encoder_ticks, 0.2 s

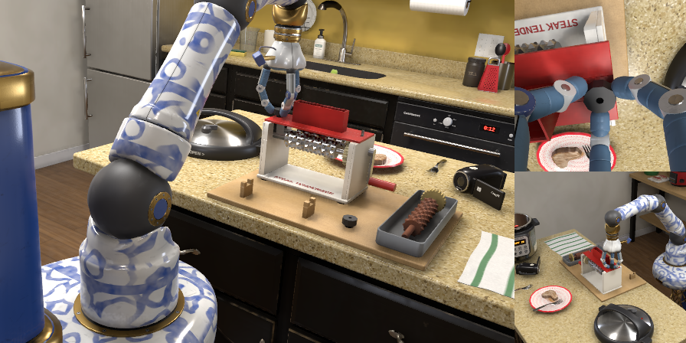R joints -2 34 10 58 -6 88 -40, 599 71 169, 0 0 -100, 63 77 0, 25, tips 0 -21 147, 17 10 147, -18 10 147. Torso joints 494. Base. Camera -429 -481 438, 81 47 -34, 53 -85 8
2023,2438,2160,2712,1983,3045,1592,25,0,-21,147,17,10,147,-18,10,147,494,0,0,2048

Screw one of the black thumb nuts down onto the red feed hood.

2023,2438,2160,2713,1984,3045,1592,7,0,-9,141,2,1,138,-2,1,138,494,0,0,2048
